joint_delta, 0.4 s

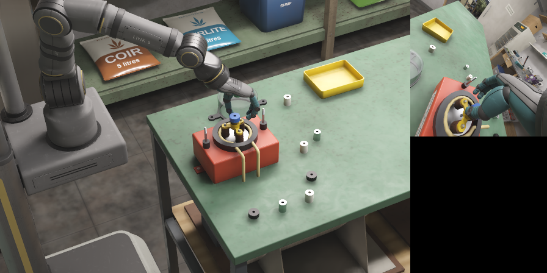R joints 105 14 68 108 -12 31 -3, 421 -285 136, 0 0 -100, 87 -50 0, 28, tips 15 18 105, 20 59 105, 5 59 105. Torso joints 498. Base. Camera -146 -1448 1173, 29 70 -65, 91 -41 -5

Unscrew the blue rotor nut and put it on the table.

R662481595531589498380499t497503499i500500500m500500500 B500500500
